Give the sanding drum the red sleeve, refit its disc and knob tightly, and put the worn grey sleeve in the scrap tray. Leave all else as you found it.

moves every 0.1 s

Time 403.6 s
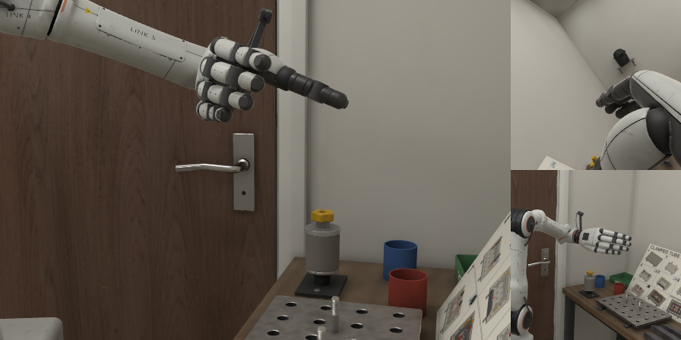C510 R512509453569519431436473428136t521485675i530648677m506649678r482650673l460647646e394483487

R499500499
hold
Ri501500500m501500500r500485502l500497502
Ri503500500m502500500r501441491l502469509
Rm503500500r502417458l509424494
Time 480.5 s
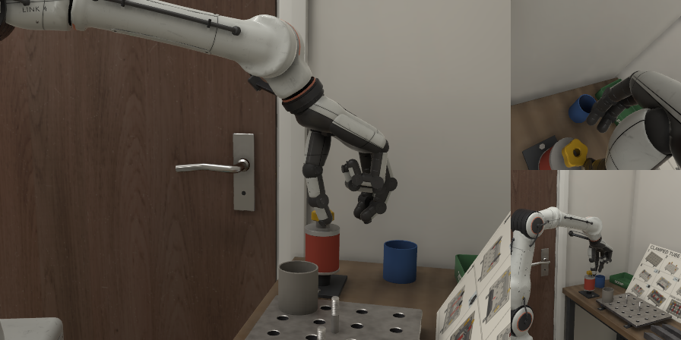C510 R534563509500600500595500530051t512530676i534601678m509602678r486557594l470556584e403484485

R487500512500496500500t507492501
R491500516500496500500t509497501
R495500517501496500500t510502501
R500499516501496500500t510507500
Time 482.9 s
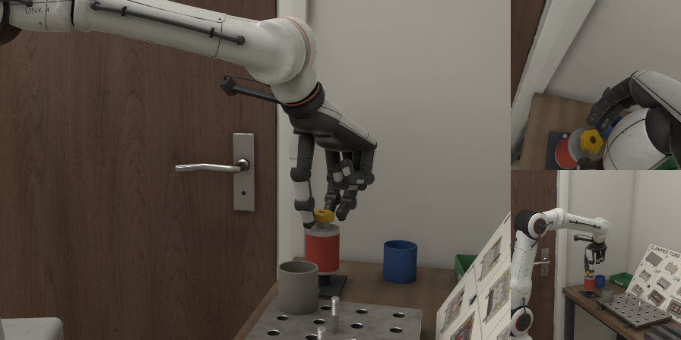C510 R526563510501600500568500573050t521530677i534601678m509602678r486557594l470556584e405485484

hold
hold
R499499500500485500500t501503500i500499500m500498500
R499499500500472500500t501509500i500493500m500492500
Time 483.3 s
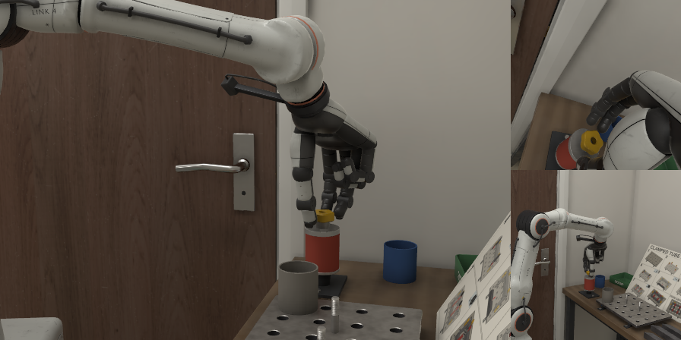C510 R526563511501600500556500583047t521532677i534601678m509600678r486557594l470556584e408485483

R500500499500479500500t500512500i500490500m500489500
Rt500511500i500489500m500489500
Rt500503500i500489500m500489500
Rt500507498i499499500m499498499r500500499
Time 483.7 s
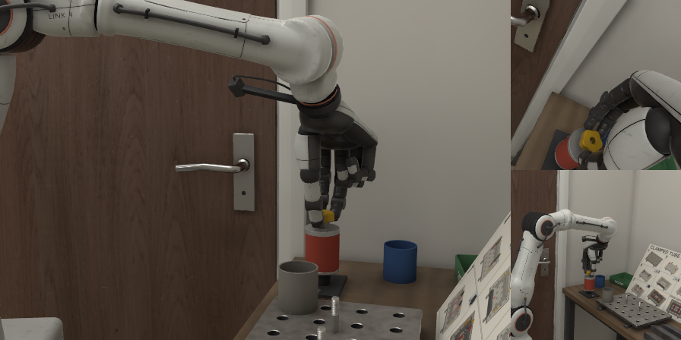C510 R526563511501600500545500589029t521539677i535589678m509589679r486557594l470556584e414487483

R499500499t502525492i498492497m499491495r500501496l500500497
Rt505542483i497485493m499484491r500500496l500500496
Rt506544482i497481493m499481491r500500496l501501496
R500499500500502500500t506544482i496479493m499479491r500500496l501501496
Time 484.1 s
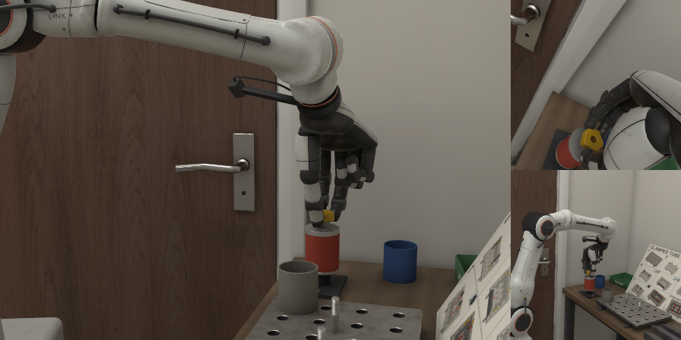C510 R526563510500600500545500589025t521543676i534590677m508590677r486557589l470556580e414487482

R500499500500515500500r500500496
R500499500500529500500r500501496l500501497
R500499500500534500500r500501496l500501497
R500499499499533499500t512545482m499477490r499501496l500501497
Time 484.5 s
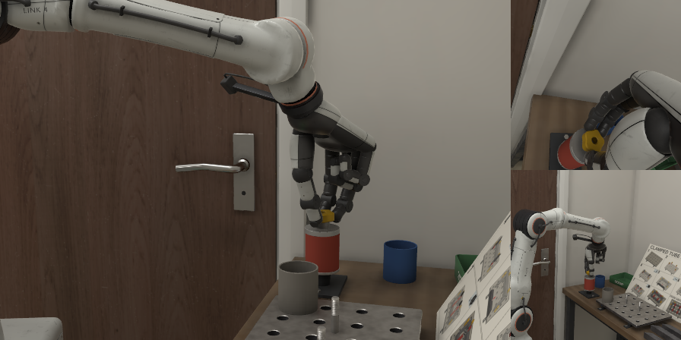C510 R526563511499600501576501565025t512544675i534588677m509591678r486558584l470558576e405485484

R500498499499531499500t516544481r499501496l500501497
R499498500499528499500t518544482
R499498500499526499500t520543482r500502498l500501498
R499498500499523499500
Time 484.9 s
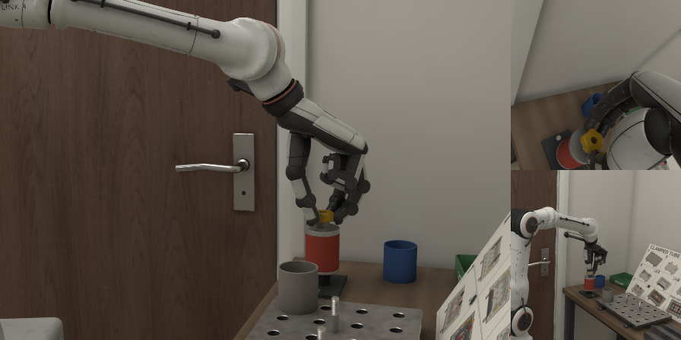C510 R526563511500600501595500531023t508545674i535588677m509589677r486559580l469559573e396483485

R499498499498514499500t525543482i495480492r500502499
hold
Rt523543482i496477491m499485493
hold
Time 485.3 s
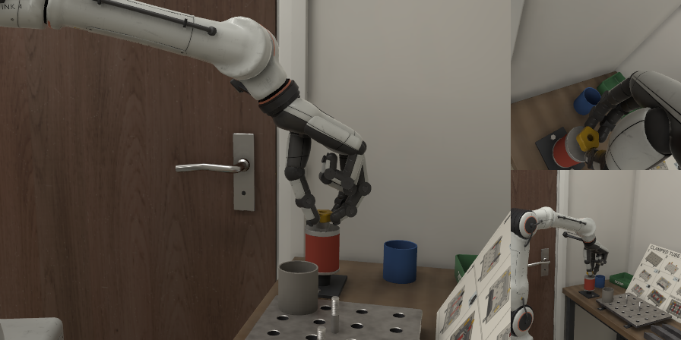C510 R527563509501600500597500523019t513546675i534591678m508582675r486561580l469559572e394483485

R497498505500503501500
R497498505500513501500t522542481i496474490m500489494
R497498505500522501500
R497498505500526500500t523542481m500488494
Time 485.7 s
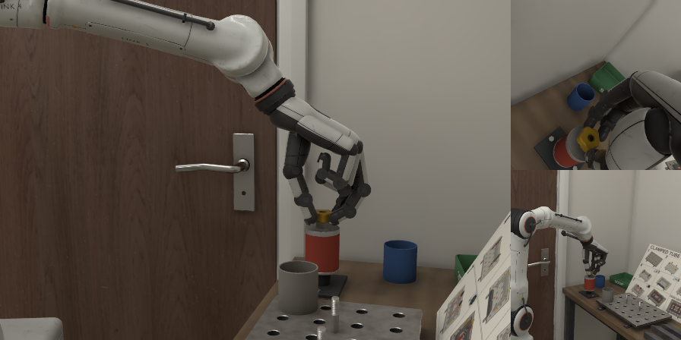C510 R526563509500600500600500502019t512547674i536591678m508585675r486561580l469559572e393483485

R498498505500528500500
R499498505499525500500t526541482m500485493
R499498504499514500500t515539484i494479493
hold
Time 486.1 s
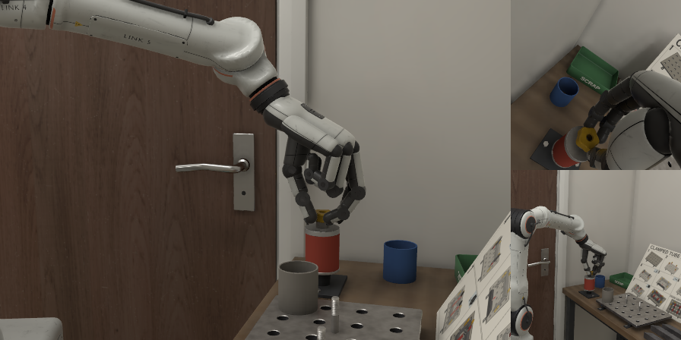C510 R526563509501600500597499475014t510550673i535591678m508580674r486561580l469559572e394483486

R500497507500501501500
hold
hold
Rt510522493i498487496m500493497
Rt502504499i500498499m500499499
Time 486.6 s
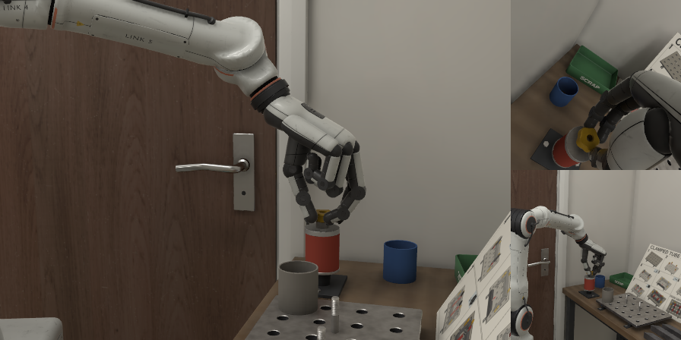C510 R526563509500600500597500474014t509550673i535591678m508581674r486561580l469559572e394483486

Rt500499500i500501500m500501500
Rt501499500i500501500m500501500
Rt502498500i499502500m500502500
Rt502498500i500502500m501502500
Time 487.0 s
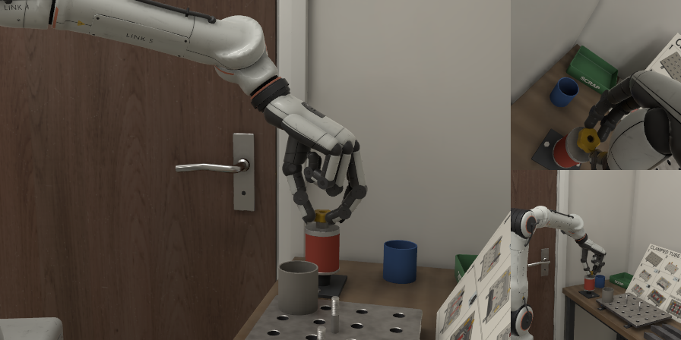C510 R526563509500600500597500474021t507547673i534594678m507584675r486561580l469559572e395483486

Rt506490501i500507500m501509501r500499502l501498503
Rt511482502i500512500m502518502r500499505l500498505
R499500503t514476502i499516500m501525501r500496507l501497505
Rt508480501i499516500m501523501r500498508l501498506
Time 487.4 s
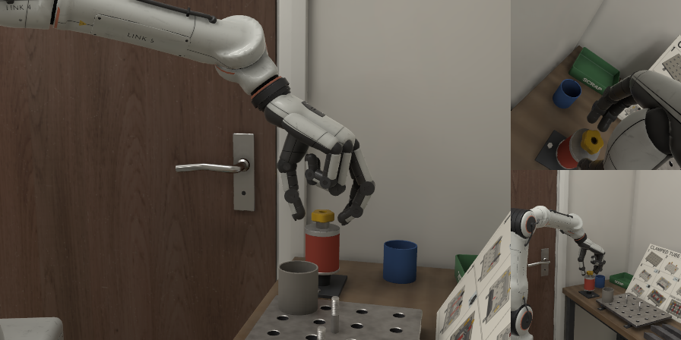C510 R526563511500600500597500475063t521525676i534609678m509608677r486557586l469556578e395483487

Rt502490501i499509500m500511501r500499506l500500505
Rt500498501i500502500m500501501r500501505l500500504
Ri500498500r500500503
Rr500500503l501500502
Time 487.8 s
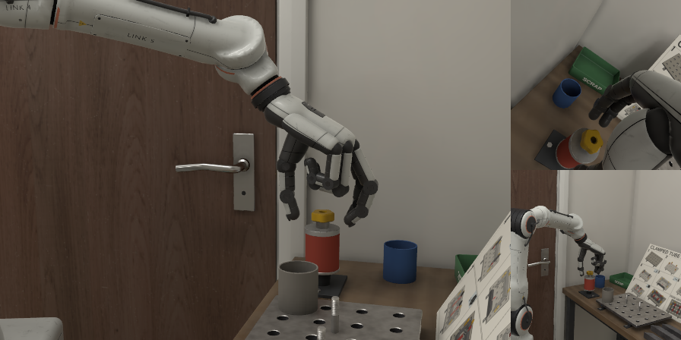C510 R526563511500600500597500475073t521519677i534613678m509613678r486557593l469556583e395483487

Rl501500502
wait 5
R499495499
R499486500
R499479499501502500500
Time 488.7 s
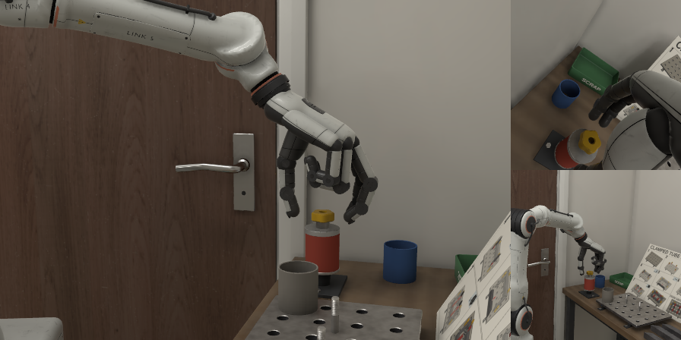C510 R526560511500600500597500475072t521519677i534613678m509613678r486557594l470556584e394483486

R498479497503505499500
R496483492505508498500
R492488488507512498500
R490492484508514497500
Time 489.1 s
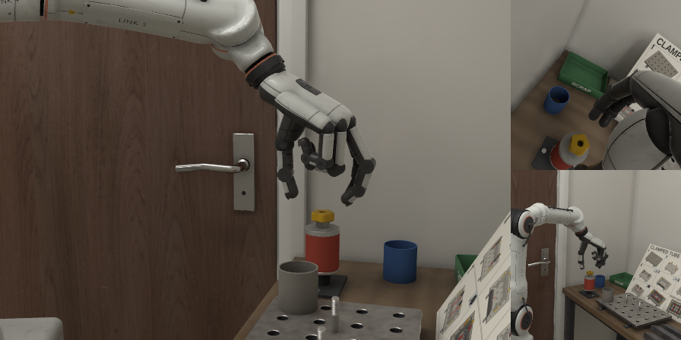C510 R525553508503600507593500463072t521519677i534613678m509613678r486557594l470556584e391482485

R489493482508515496500
R488495481508515496500
R488497481508515495500
R488498481508515495500
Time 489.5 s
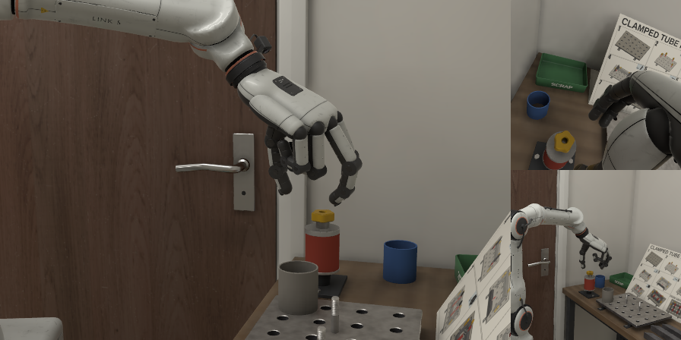C510 R520551501513597519582500443072t521519677i534613678m509613678r486557594l470556584e381482483

R488499481507515494500
R489500481506515494500
R488501481506515494500
R488501481506515494500
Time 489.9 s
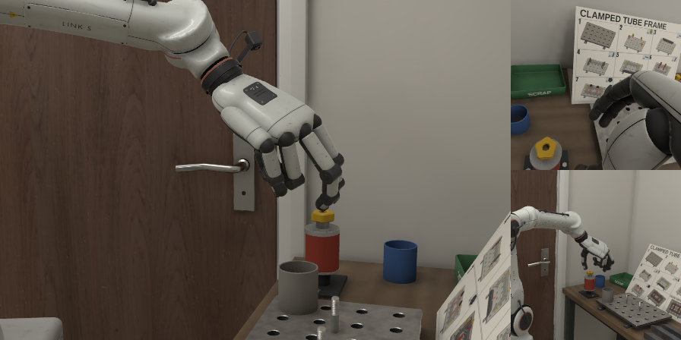C510 R516551493527593525567500426072t521520677i534613678m509613678r486557594l470556584e372483481

R489502482506515493500
R489503482505515492500
R488503482504515492500
R488503482504516492500
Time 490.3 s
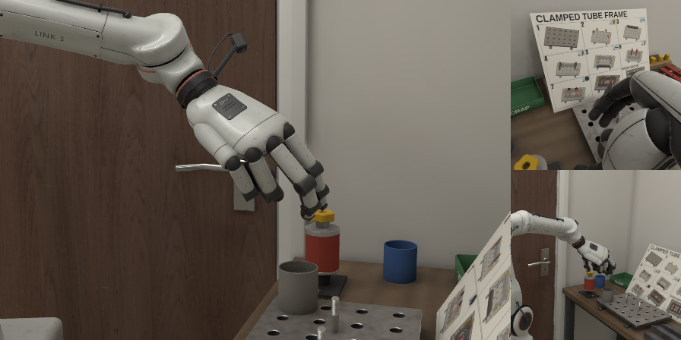C510 R512552486544586525549500413072t521520677i534613678m509613678r486557594l470556584e363485480

R489505483503516492500
R490506484503515492500
R489507485503515492500
R489507485502515492500
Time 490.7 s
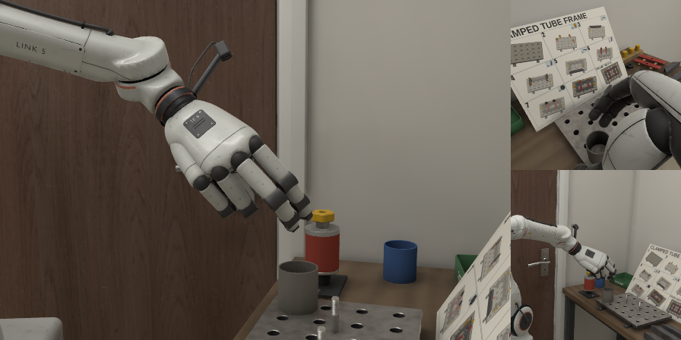C510 R508554478560578518528500404072t521520677i534613678m509613678r486557594l470556584e357487478

R489508485501516491500
R490510487501515491500
R490512488501515491500
R493514491500512493500
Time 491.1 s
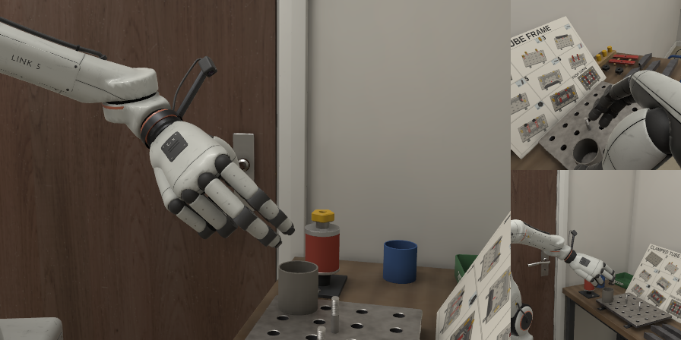C510 R504557472573568504505500400072t521520677i534613678m509613678r486557594l470556584e357487476

R499515495500507496500
R504512498500503499500
R503507499
hold
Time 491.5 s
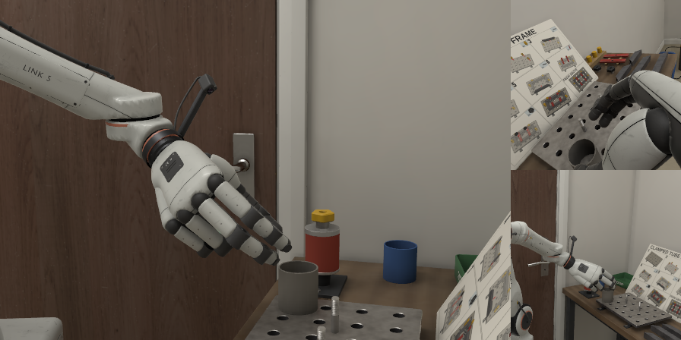C510 R504562470575566499499500400072t521520677i534613678m509613678r486557594l470556584e361486477

hold
hold
R504507501
R509516501
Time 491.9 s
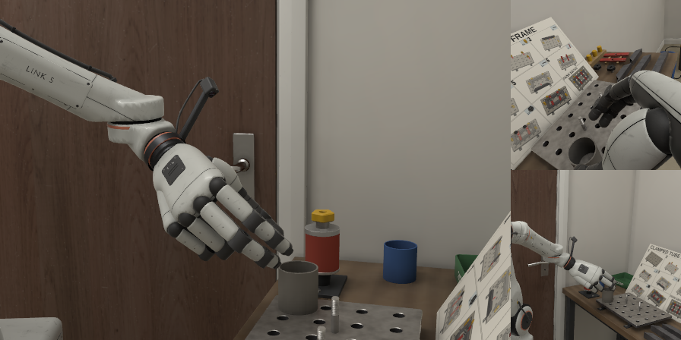C510 R505564471575566499499500400072t521520677i534613678m509613678r486557594l470556584e363485477

R512522501
R513523500
R512520500
R509516500
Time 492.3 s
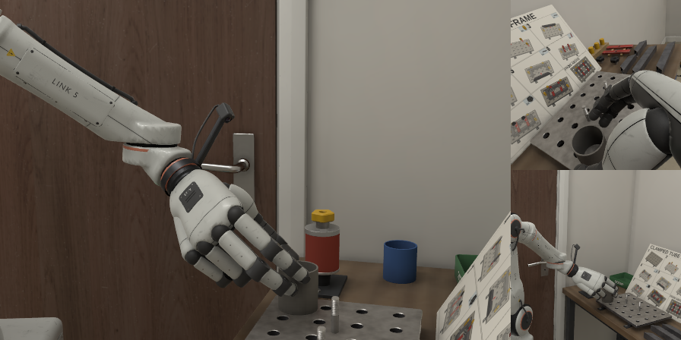C510 R511573471575566499499500400072t521520677i534613678m509613678r486557594l470556584e373483480

R504509500
hold
hold
Rt500503500i500497500m500497500
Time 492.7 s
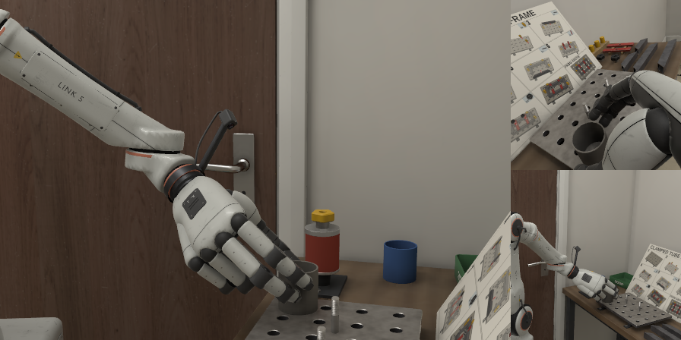C510 R512575471575566499499500400072t521520677i534613678m509613678r486557594l470556584e376483481

Rt500508500i500492500m500492500
Rt500512500i500488500m500488500
Rt500511500i500488500m500488500
Rt500509500i500495500m500495500
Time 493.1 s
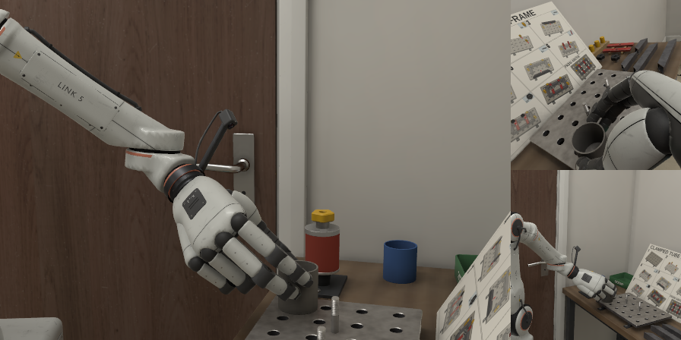C510 R512575471575566499499500400050t522529677i534601678m509601678r486557594l470556584e376483481

Rt500500499i500499500m499500500
Rt500506498i500498499m499498498r500500497l500500498
Rt501512498i499494499m500494498r500500496l501500496
Rt501514498i499493499m500494498r500500496
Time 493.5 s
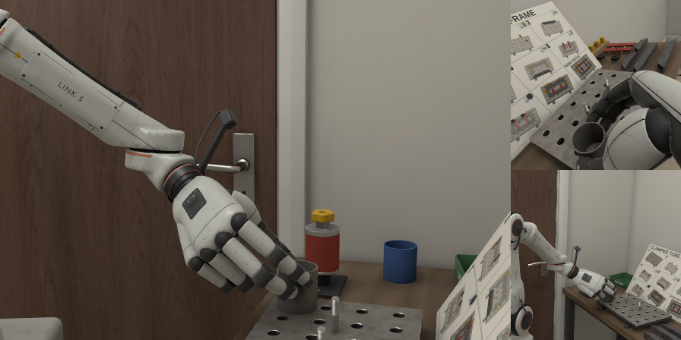C510 R512575471575566499499500400049t522531676i534601678m509601677r486557591l470556581e376483481

Rt501514498i499492499m500493499r500500496l501501496
Rt501514497i499491498m500492498r500500496l501501496
Rr500500496
Rt501515497r499501496l500501497
